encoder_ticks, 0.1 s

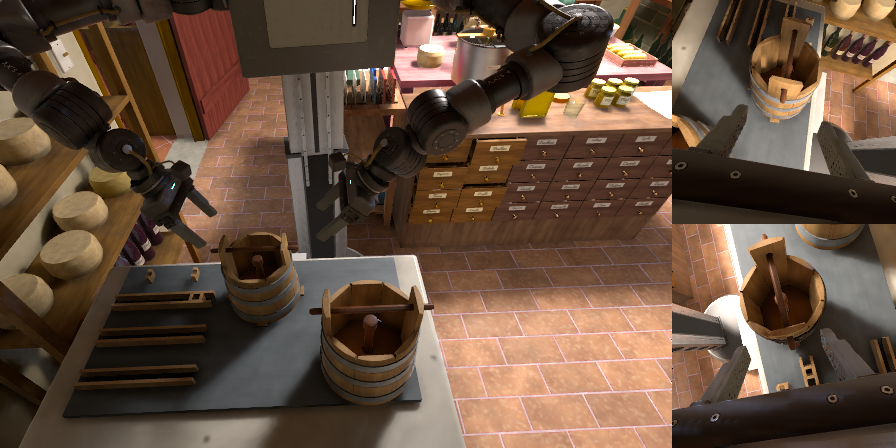R joints 79 66 -104 122 -46 -2 -121, 404 -284 250, 8 48 -87, 99 -16 0, 80. L joints 83 20 -111 106 -28 -1 -108, 438 -40 263, -8 -67 -74, -99 12 0, 80. Torso joints 939. Base. Camera 973 -92 774, -71 10 -70, 16 99 -1
2952,2802,862,3439,1525,2027,673,80,2992,2281,783,3257,1731,2033,821,80,939,0,0,2048

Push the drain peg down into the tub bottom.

2920,2915,842,3374,1629,2176,530,80,2994,2282,784,3258,1730,2035,823,80,936,0,0,2048
